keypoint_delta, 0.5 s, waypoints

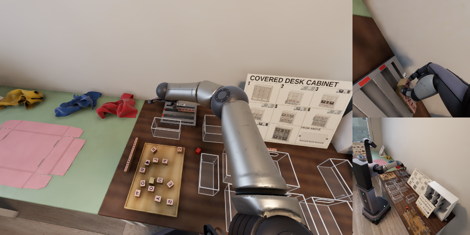R -5 551 569, 23 97 0, 13 -4 99, 9, tips 13 24 104, 13 53 105, 5 37 53, -8 35 47. Base. Head -20 49. Camera 612, 0 76 65, 100 0 0

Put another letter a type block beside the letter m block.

R499514499501499510499500492t502511497i501490497m500500500r500501500 B500500500 E501500
